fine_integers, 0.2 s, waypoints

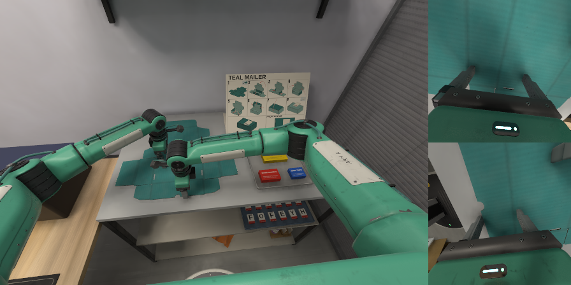R 491 71 15, 5 2 -100, 100 1 5, 77. L 660 167 15, 0 0 -100, -100 -2 0, 110. Base. Head -6 46. Camera 129 -8 626, 69 -7 -72, -10 -100 0
49087,7132,1453,21965,22156,761,7666,66017,16744,1471,-22387,22037,-6,10993,0,0,0,-998,7993

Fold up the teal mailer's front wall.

49861,7047,1574,21935,22006,965,7473,65904,16699,-300,-22329,22106,-5,11000,12,10,1,-976,7990
